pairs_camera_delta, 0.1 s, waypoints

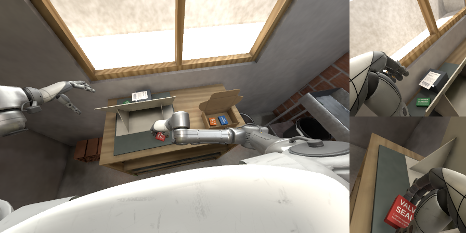R -82 112 700, -1 52 85, -96 -25 14, 50, tips 13 17 134, 25 82 135, 6 83 135, -11 82 132. L -416 -73 542, 24 34 91, -27 92 -27, 100, tips 9 7 134, 25 -109 136, 6 -109 135, -11 -110 132. Base. Head -11 58. Camera 1536, 0 -53 -85

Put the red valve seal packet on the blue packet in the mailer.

R: position x=+82 y=-9 z=+5 rotation rx=-0.4 ry=-1.0 rz=-1.9 grip=-14 thumb thumb_x=+1 thumb_y=+14 thumb_z=-2 index index_x=-1 index_y=-8 index_z=-1 middle middle_x=+0 middle_y=-5 middle_z=-1 ring ring_x=+0 ring_y=-3 ring_z=-1 | L: position x=+0 y=+0 z=+0 rotation rx=+0.1 ry=-0.2 rz=+0.1 grip=-1 thumb thumb_x=+0 thumb_y=+0 thumb_z=+0 middle middle_x=+0 middle_y=-1 middle_z=+0 ring ring_x=+0 ring_y=+0 ring_z=+0 | base forward=+0 left=+0 turn_left=+0.0 | head pan=+0.2 tilt=-0.2
